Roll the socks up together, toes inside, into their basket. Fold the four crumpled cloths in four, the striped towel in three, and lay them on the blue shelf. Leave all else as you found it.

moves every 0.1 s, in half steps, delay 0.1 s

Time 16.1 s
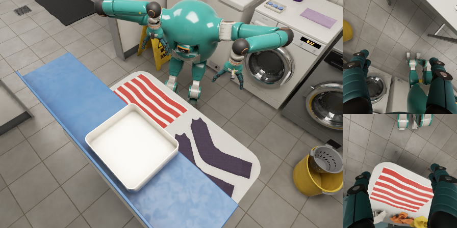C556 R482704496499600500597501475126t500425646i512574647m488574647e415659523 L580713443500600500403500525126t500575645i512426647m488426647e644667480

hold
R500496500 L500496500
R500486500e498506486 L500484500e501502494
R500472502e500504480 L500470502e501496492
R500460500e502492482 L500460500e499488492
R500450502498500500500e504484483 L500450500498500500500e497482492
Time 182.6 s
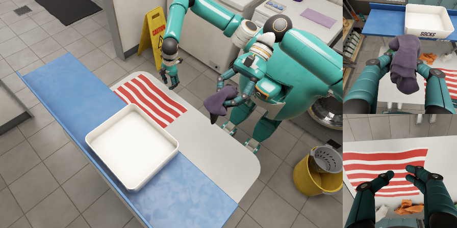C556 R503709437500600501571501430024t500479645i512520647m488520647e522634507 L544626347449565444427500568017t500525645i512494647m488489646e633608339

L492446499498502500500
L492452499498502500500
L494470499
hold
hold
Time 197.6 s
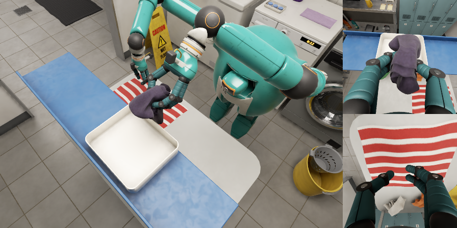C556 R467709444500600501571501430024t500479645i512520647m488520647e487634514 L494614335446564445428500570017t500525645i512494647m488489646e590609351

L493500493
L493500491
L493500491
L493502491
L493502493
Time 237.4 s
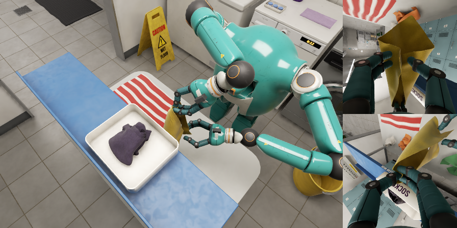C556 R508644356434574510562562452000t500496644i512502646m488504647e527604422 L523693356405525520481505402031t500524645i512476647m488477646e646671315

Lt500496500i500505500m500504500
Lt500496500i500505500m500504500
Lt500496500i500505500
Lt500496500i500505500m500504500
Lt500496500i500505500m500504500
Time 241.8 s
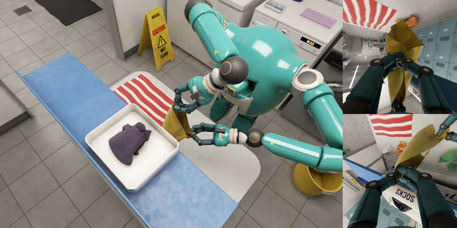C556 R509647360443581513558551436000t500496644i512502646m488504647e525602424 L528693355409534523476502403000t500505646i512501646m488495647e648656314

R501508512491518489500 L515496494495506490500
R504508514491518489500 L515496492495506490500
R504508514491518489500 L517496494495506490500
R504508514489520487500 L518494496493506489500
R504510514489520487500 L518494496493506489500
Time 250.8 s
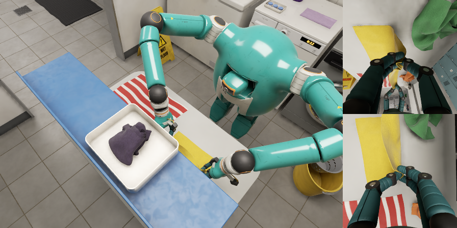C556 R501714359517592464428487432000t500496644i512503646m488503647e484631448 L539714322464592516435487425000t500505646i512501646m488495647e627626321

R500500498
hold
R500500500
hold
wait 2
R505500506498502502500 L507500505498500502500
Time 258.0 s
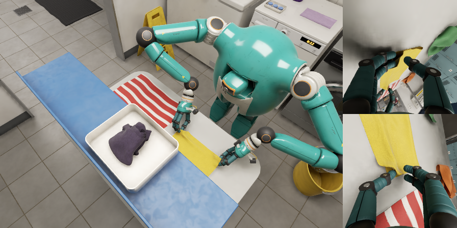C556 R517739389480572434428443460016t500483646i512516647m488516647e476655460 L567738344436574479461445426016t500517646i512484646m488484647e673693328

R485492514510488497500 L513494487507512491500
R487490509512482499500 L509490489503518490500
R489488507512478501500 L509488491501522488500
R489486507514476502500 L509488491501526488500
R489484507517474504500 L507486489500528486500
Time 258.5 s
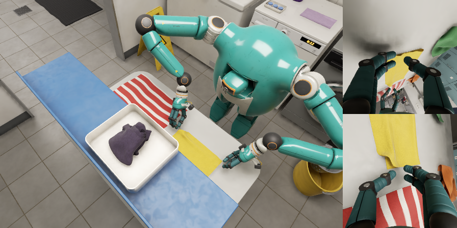C556 R514736393490578438433449446016t500483646i512516647m488516647e475645468 L571736340440580490447452430016t500517646i512484646m488484647e676679324

R487484507519472504500 L505482487500528486500
R487482507518472502500 L505482487502528484500e484456486
R489480505518472502500e525434487 L503482488502530484500
R490480503519472504500e531434474 L501480490500530484500
R492480501519472504500e542424459 L501478490500530486500
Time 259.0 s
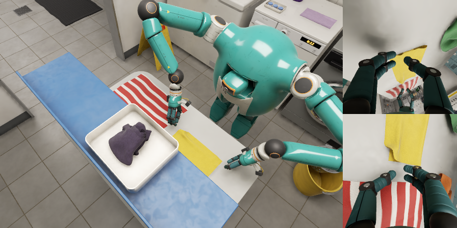C556 R511732395502587451451458424016t500483646i512516647m488516647e480627467 L572732337451587506425461447016t500517646i512484646m488484647e673668321

R492482499516474502500e551422448 L499482490500528486500
R490480497512478503500e546438457 L497484490501522488500
R490484497512482503500e529462475 L497486494501520490500
R492482497513482505500e510488497 L495482492501520490500
R496486498512478503500 L493484493501520488500
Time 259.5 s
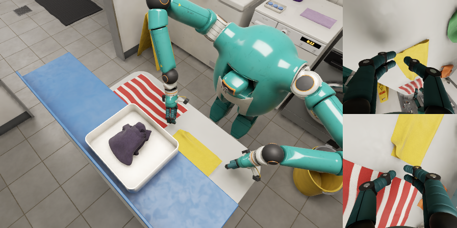C556 R508727395509593464470469410016t500483646i512516647m488516647e491611457 L572727335464592516410471466016t500517646i512484646m488484647e667665319

R496484496514478500500e469530532 L493482491501522488500
R496480496514480500500e473530527 L491478489499522490500
R496482496512480501500e478528517 L493482491499518490500
R495482494510482501500e483526512 L493482491499516492500e481500494
R495484494510484503500e489522505 L491484491501516492500e469496495
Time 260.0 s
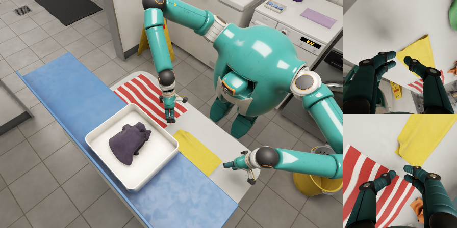C556 R507722395514597478489480403016t500483646i512516647m488516647e486617463 L571722333478595521403481484016t500517646i512484646m488484647e658666316

R495486494508484503500e494514497 L489484491501516492500
R496494496506488501500e495512494 L493494495501512492500
L498496496
R500494498500500500500
hold
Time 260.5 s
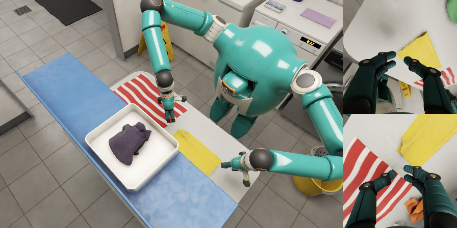C556 R506719394514598486500486401016t500483646i512516647m488516647e484621463 L569719331486596524401487495016t500517646i512484646m488484647e651665315

hold
R511502493502506500500t500498500i500502500m500502500 L503498492504496502500t500508500i500492500m500492500
R522502483502514500500 L508496485508490501500t500512500i500488500m500488500
R528500479502518502500 L512496481510488501500
R528500479502520502500 L512494481510488503500
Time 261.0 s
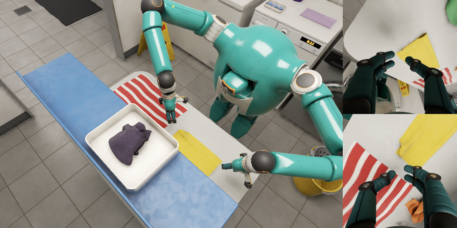C556 R508719392514598486495487401018t500482646i512517647m488517647e485620460 L570719329485595526401486492027t500523646i512479646m488479647e653665315

R530502479502520502500 L512494481512488503500
R532502476502520500500 L514492480512488503500
R533502474502522500500e529482455 L514492478514486502500
R537502472502526502500e535480450 L516492478514484502500
R541504471504528502500e537484448 L516490478516484502500
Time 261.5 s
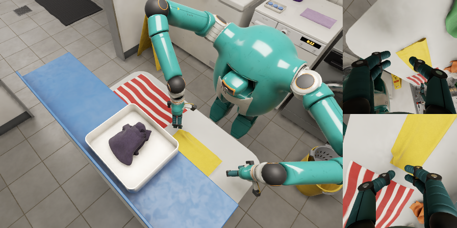C556 R516720386510599486476489404020t500481646i512518647m488518647e490616449 L573717324479591535403486478040t500529646i512472646m488472647e659664316

R541504469504528500500e539488447 L515488476516482502500
R543506467502530502500e542488447 L515488476516482502500
R546506465502532502500e548490444 L516484478518482502500
R548508463504532502500e552494442 L516484482520480502500
R548508463504534502500e554494446 L516484482521478504500
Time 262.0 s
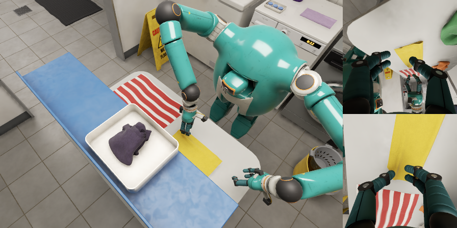C556 R527721377504599488451491413020t500481646i512518647m488518647e502613434 L577713318471585545409489461040t500529646i512472646m488472647e664663317

R550508462504534502500e555500448 L514484484521478504500
R550508462504534500500e553504452 L513478487521480506500
R548512463504534500500 L513480491519480510500
R548514463504534498500 L513482491520482514500
R546514463504534498500 L511478493518482516500
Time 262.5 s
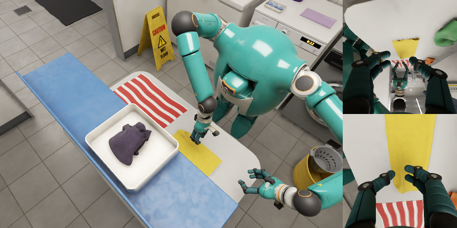C556 R540724367500600492426494433020t500481646i512518647m488518647e516614420 L581708314457573553419494442040t500529646i512472646m488472647e671662320

R545518467504532498500 L511480493518484514500
R543518469504530498500 L511478495518484514500
R539518470504528498500 L510478497518484514500
R537520470504528500500e541524471 L510480499515486512500
R533520474504526500500e539524474 L508480499513488511500
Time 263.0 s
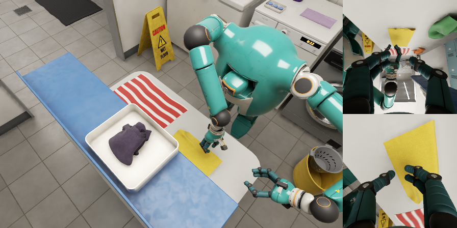C556 R552728357500600495409498458020t500481646i512518647m488518647e527620410 L583702313440557555430495429040t500529646i512472646m488472647e679660323

R531518474502522500500e536522478 L508480499513488511500
R528518477502520498500e530524481 L506482501513488511500
R526516479502520498500e524524483 L506482501511488509500
R526516479502520498500e516530484 L506482501511490509500
R524518481502518500500e508536485 L504486504511492509500
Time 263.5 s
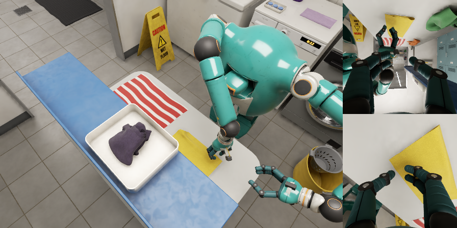C556 R560733351500600498402500478020t500481646i512518647m488518647e536627404 L585696313428545554439498421040t500529646i512472646m488472647e684656327

R520514484502516500500 L504486504509492507500
R513510491 L502492502504494504500
R506502497500504500500 L502496500502498502500
R500500500
hold
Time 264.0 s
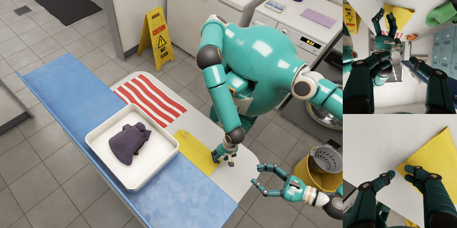C556 R564736347500600500401500490020t500481646i512518647m488518647e538633401 L586693313423538552444500417040t500529646i512472646m488472647e687654329

hold
hold
R498506500
R494514499
R494520499
R494520499
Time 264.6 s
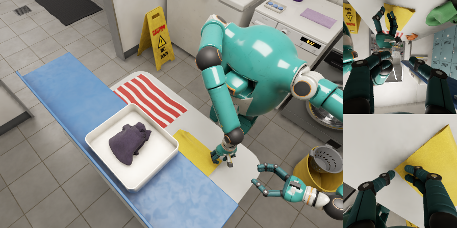C556 R563738347500600500401500490020t500481646i512518647m488518647e538634401 L586693313423537552444500417040t500529646i512472646m488472647e687654329

R496518500
R496516500
R496510500
hold
hold
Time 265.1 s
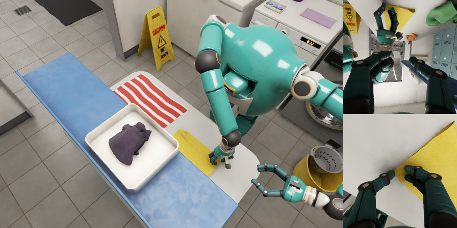C556 R562742347500600500401500490020t500481646i512518647m488518647e537638400 L586693313423537552444500417040t500529646i512472646m488472647e687654329

hold
R500502498
hold
R500504500
hold
Ri500501500
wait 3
Rt500506500i500496501m500496501
R498502500m500496500
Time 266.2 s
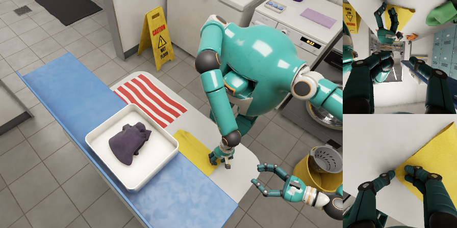C556 R562742347500600500401500490019t500481646i512517646m488518646e537638400 L586693313423537552444500417040t500529646i512472646m488472647e686654329

R496502500m500495500
R496504500t500506500i500495500m500494500
R496504500t500506500i500495500
R496504500t500506500i500495500m500495500
R496504500t500506500i500495500m500495500
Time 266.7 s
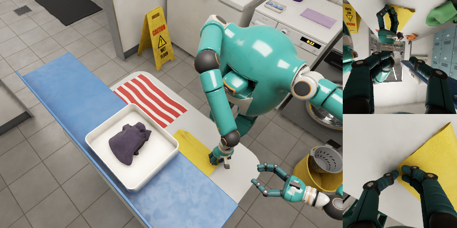C556 R561742347500600500401500490005t500489646i512512647m488511647e537638400 L586693313423537552444500417040t500529646i512472646m488472647e686654329

R496502500t500506499i500495500m500495500
R496504500t500506499i500495500m500495500
R498504500i500495500m500495500
Ri500495500m500495500
Rt500503500i500495500m500495500
Rt500513494i500491496m500491496
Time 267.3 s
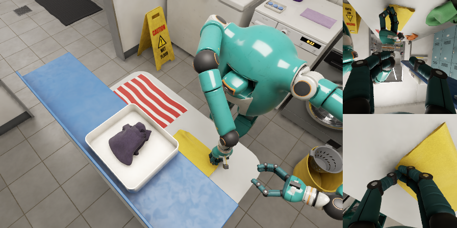C556 R560742347500600500401500490000t500496646i512504647m488504647e536638400 L586693313423537552444500417040t500529646i512472646m488472647e687654329

Rt500524485i500482490m500482490
Rt500532477i500476485m500475484
Rt500529479m500476485
hold
Rt500522483i500482489m500482489
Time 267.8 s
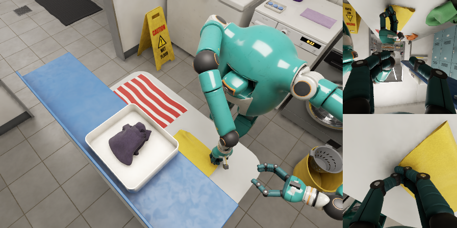C556 R560743347500600500401500490000t500508641i512495643m488495643e536638400 L586693313423537552444500417040t500529646i512472646m488472647e687654329

Rt500518486i500486491
hold
hold
Rt500516488
hold
R498494500
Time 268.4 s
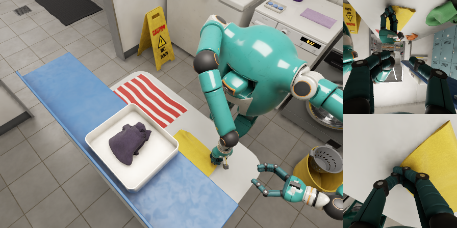C556 R560743347500600500401500490000t500511639i512494642m488493642e536638400 L586693313423537552444500417040t500529646i512472646m488472647e687654329

R496486500
R494480499
R492478499
R492476499
R492476501
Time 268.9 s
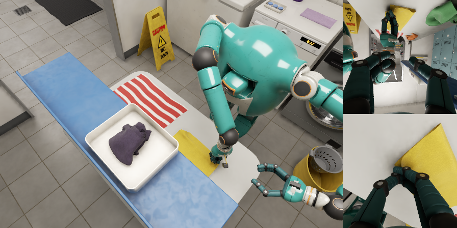C556 R558738347500600500401500490000t500511639i512494642m488493642e534636401 L586693313423537552444500417040t500529646i512472646m488472647e687654329

R494478501
R494482501
hold
R500498500
Rt500484507i500510505m500511505
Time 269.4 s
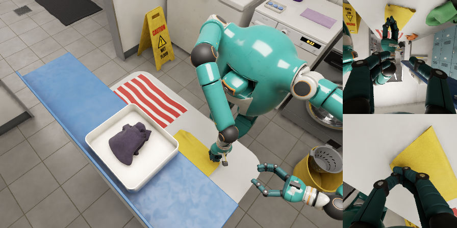C556 R557734347500600500401500490000t500511639i512494642m488493642e533632403 L586693313423537552444500417040t500529646i512472646m488472647e687654329

hold
Rt500485506
Ri500508503
Rt500487505
Rm500509503
Rt500487505i500509503
hold
Rt500487506i500510504m500510504
hold
Rt500486505m500511504
Rt500486505i500511504
hold
Rt500486506m500512505
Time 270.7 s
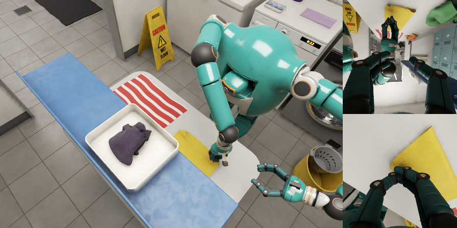C556 R557734347500600500401500490000t500506639i512495643m488495643e533632403 L586693313423537552444500417040t500529646i512472646m488472647e687654329

Ri500512505
hold
Rt500486505m500513505
Rt500485505i500513505
hold
Rm500513506
Ri500513506
Rt500486505m500513506
hold
Rt500486505
Rt500486505
R500502498t500481506i500519507m500519507
R502506496500500502500t500473506i500525507m500524507
R502508496498500504500t500469505i500526506m500530506
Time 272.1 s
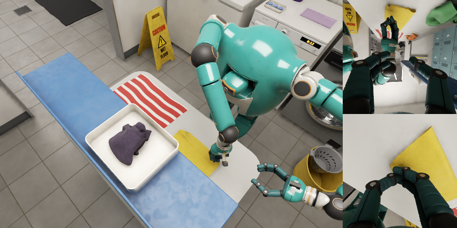C556 R557734347500600500401500490000t500502637i512493641m488493641e533633403 L586693313423537552444500417040t500529646i512472646m488472647e687654329

R504510496498500504500t500469505m500530507
R504510496498500504500
R504512496501500506500t500476506i500527509m500527508
R504512496t500494502i500513502m500510502
R504510496498500504500t500500502m500503500
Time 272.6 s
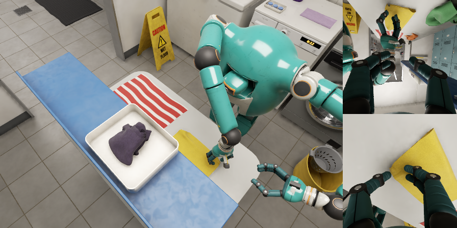C556 R558737345495600500401495490031t500472642i512519648m488522648e536635401 L586693313423537552444500417040t500529646i512472646m488472647e687654329

R502508496498500504500t500503501i500503499
R502506498t500503501i500500499m500499499
Rt500503501m500499499
Ri500499500
Rt500502501i500499500
Rt500502501m500499500
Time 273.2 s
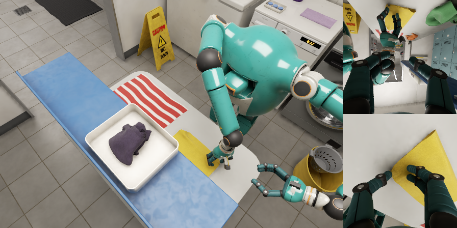C556 R558739345493600499401493490030t500475644i512523647m488522647e538636400 L586693313423537552444500417040t500529646i512472646m488472647e687654329

R500500500500498500500i500498500m500498500
R498500502500492502500t500500501m500499500
R497502506500484502500t500504498i500494498m500494498
R495500509500480500500t500502500i500499499m500499499e496490502
R495500509500478500500t500505499i500495499m500495499
R495500511498474502500t500508498i500493498m500493498
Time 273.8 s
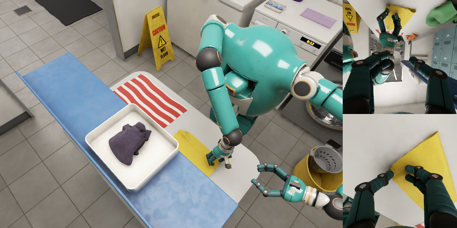C556 R558739346493600499402493480023t500479644i512518646m488518646e538635401 L586693313423537552444500417040t500529646i512472646m488472647e686654329

R495500513498470502500t500511496i500491497m500491497
R491502513498468502500t500498502i500504501m500504501
R491502513500468502500t500494503i500507502m500507502
R493502513500468502500
R493500511500470502500
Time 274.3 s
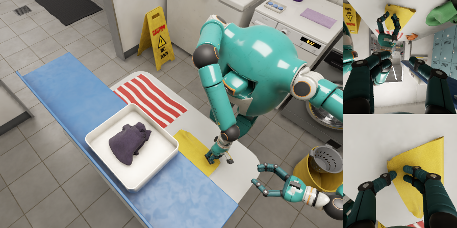C556 R556739349492600495412491454017t500482645i512517646m488517646e534633402 L586693313423537552444500417040t500529646i512472646m488472647e686654329

R493500511500472502500
R495500509500476500500
R495502509498480500500e494492505
R497502506498484500500
R498500504
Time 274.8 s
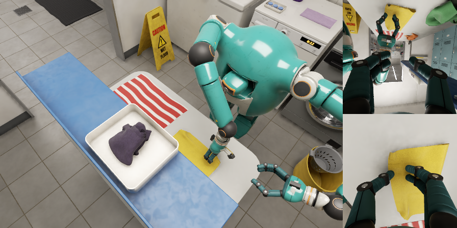C556 R554739352493599493426490434023t500479646i512520647m488520646e531631404 L586693313423537552444500417040t500529646i512472646m488472647e686654329

R500500502502498500500
hold
hold
R500506500
R500512500
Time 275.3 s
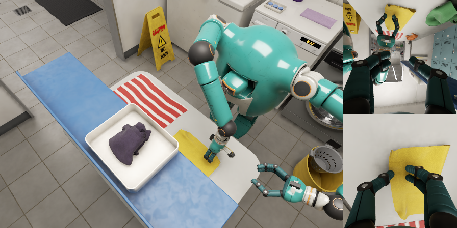C556 R554739352493599493428490431023t500479646i512520647m488520646e531631404 L586693313423537552444500417040t500529646i512472646m488472647e686654329

R500516500
R500514498
hold
hold
Rt500499500
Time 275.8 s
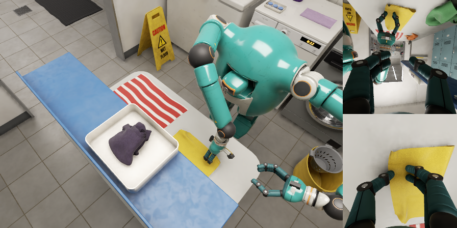C556 R554742352493600493428490431023t500480645i512520647m488520646e531633403 L586693313423537552444500417040t500529646i512472646m488472647e687654329

hold
hold
R498504502
Rt500498500
Rt500498501
R500504500
hold
R500506500t500498501
hold
Rt500497501
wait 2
Rt500503501i500495500m500495500
Rt500504500
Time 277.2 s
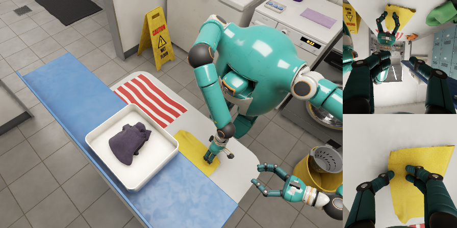C556 R554742352493600493428490431023t500479645i512520647m488520646e531633403 L586693313423537552444500417040t500529646i512472646m488472647e686654329

R498504500i500495500
Rt500504500i500495500m500495500
Rt500504501i500495500m500495500
Ri500495500m500495500
R500504500t500504501i500495500m500495500
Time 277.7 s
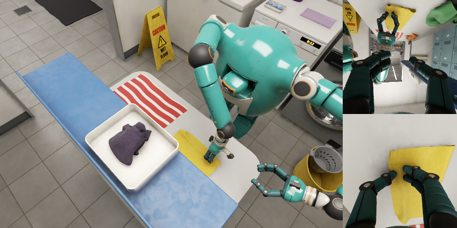C556 R554742352493600493428490431010t500486645i512513647m488513647e530633403 L586693313423537552444500417040t500529646i512472646m488472647e686654329

Rt500504500i500495500m500495500
Rt500505500i500495500m500495500
R498506500t500505500i500495500m500495500
Ri500494500m500494500
Rt500500499i500494500m500494500
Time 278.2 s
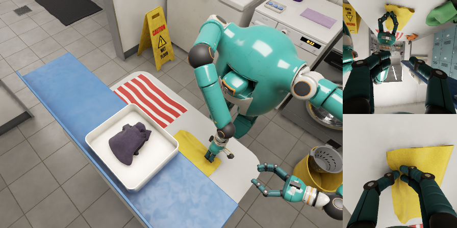C556 R554742352493600493428490431000t500491646i512507647m488507647e531633403 L586693313423537552444500417040t500529646i512472646m488472647e687654329

Rt500500499i500493499m500493499
R500506502t500514494i500488494m500490495
Rt500526487i500481489m500482490
Rt500534479i500475484m500476485
R500504500i500477486
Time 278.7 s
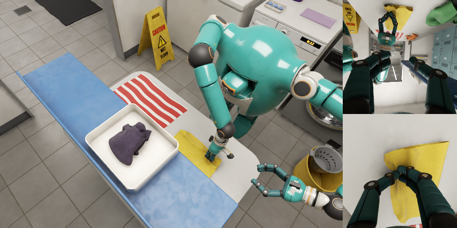C556 R554742352493599493428490431000t500493645i512502646m488503647e531633403 L586693313423537552444500417040t500529646i512472646m488472647e686654329

R498504500
Rt500529480
R498506498
hold
hold
R498504498
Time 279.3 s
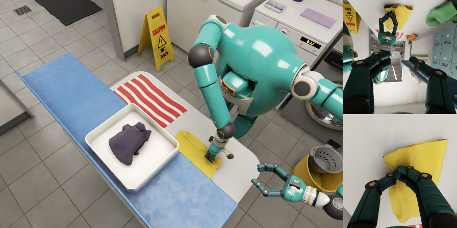C556 R554742352493599493428490431000t500494645i512502645m488503646e530634403 L586693313423537552444500417040t500529646i512472646m488472647e687654329

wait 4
R498506500
hold
hold
R496500498
R496494496
R494486497
